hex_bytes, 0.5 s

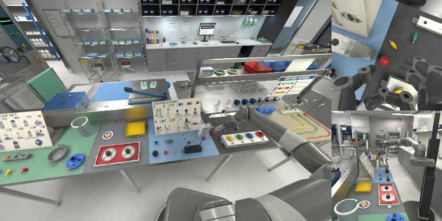R 450 727 566, -15 94 31, 90 0 44, 52, tips 0 -39 176, 30 48 178, 0 36 178, -30 -25 119. Base. Camera 838, 0 68 73, 100 0 0

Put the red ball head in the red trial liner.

88678F9398B480860EA7F800800800800800800800800800800800800800800800
